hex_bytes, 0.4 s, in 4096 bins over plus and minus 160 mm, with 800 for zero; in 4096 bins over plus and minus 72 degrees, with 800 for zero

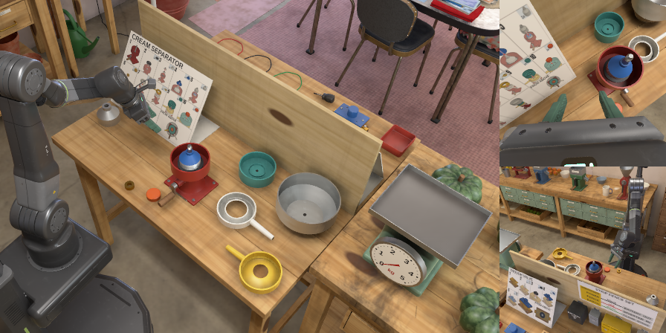R -245 1193 1185, 46 87 16, 34 0 -94, 62. Base. Camera 1423, 4 76 64, 100 -6 0

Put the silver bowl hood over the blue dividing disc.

59B3D687288E80870B709800800800
